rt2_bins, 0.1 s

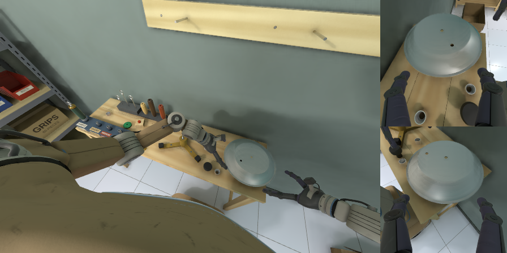R 352 -280 98, 44 56 -70, 78 -62 0, 126, tips 0 -74 146, 0 74 147. L 408 -36 96, 17 -69 -71, -97 -24 0, 126, tips 0 74 146, 0 -74 146. Base. Head 21 53. Camera 86 24 681, 56 22 -80, 35 -94 0

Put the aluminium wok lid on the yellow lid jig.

0 129 128 118 128 128 128 0 128 128 128 128 128 128 128 127 117 128 128 128 0 128 128 128 128 128 128 128 128 128 128 128
